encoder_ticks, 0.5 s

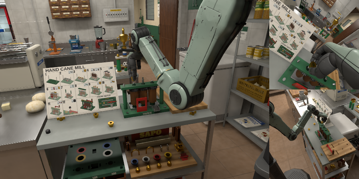R joints 10 14 115 -11 -93 15, 614 -119 193, 0 0 -100, 87 -49 0, 20, tips 20 35 148, 30 75 150, 8 75 150, -13 51 68. Torso joints 834. Camera -122 492 515, 71 -59 -39, -66 -75 -5
2165,2205,3357,1921,987,2214,20,20,35,148,30,75,150,8,75,150,-13,51,68,834

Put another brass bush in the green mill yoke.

2163,2199,3349,1918,1002,2216,5,21,53,143,30,65,148,7,66,147,-13,51,67,834
